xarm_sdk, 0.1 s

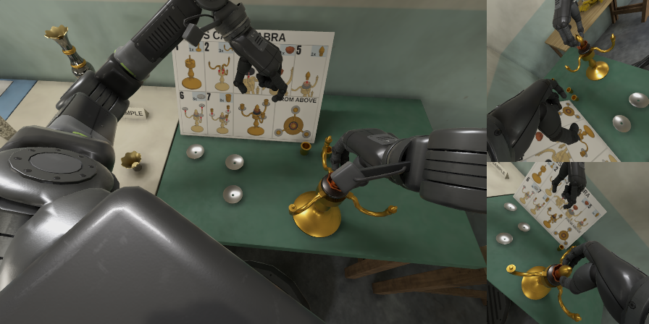R 341 19 217, -1 0 -100, 74 67 -1, 20, tips 14 30 124, 23 66 125, 6 65 125, -10 42 56, -22 42 51. L 423 258 221, -1 0 -100, -20 98 0, 40, tips 15 -9 116, 15 -84 117, 6 -44 74, -10 -40 66, -21 -39 59. Base. Head 35 57. Camera 69 41 609, 41 32 -85, 58 -82 -2
right.set_servo_cartesian([341.3, 18.6, 217.0, -179.6, -0.3, 131.9])
right.set_gripper_position(181)
right.move_thumb(14.0, 30.0, 124.3)
right.move_index(23.3, 65.8, 124.9)
right.move_middle(6.0, 64.9, 125.3)
right.move_ring(-10.4, 42.2, 55.9)
right.move_little(-22.1, 42.1, 50.6)
left.set_servo_cartesian([423.0, 258.2, 221.3, -179.8, -0.3, -168.3])
left.set_gripper_position(352)
left.move_thumb(15.3, -9.2, 115.6)
left.move_index(15.2, -84.1, 116.5)
left.move_middle(6.4, -43.7, 73.9)
left.move_ring(-9.9, -40.4, 65.9)
left.move_little(-21.2, -38.9, 59.3)
base.move(0.0, 0.0, 0.0)
head.move(35.3, 56.6)

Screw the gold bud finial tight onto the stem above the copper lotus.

right.set_servo_cartesian([341.1, 19.8, 217.0, -180.1, -0.4, 101.9])
right.set_gripper_position(51)
right.move_thumb(17.1, 42.2, 121.1)
right.move_index(22.5, 60.6, 123.6)
right.move_middle(6.4, 59.0, 122.9)
right.move_ring(-10.6, 42.4, 55.8)
right.move_little(-21.7, 42.1, 50.5)
left.set_servo_cartesian([422.9, 259.2, 221.6, -179.8, -0.3, -168.3])
left.set_gripper_position(353)
left.move_thumb(15.2, -9.1, 115.6)
left.move_index(15.2, -84.3, 116.5)
left.move_middle(6.5, -43.2, 73.7)
left.move_ring(-10.0, -40.4, 65.2)
left.move_little(-20.9, -39.5, 58.7)
base.move(0.0, -0.1, 0.0)
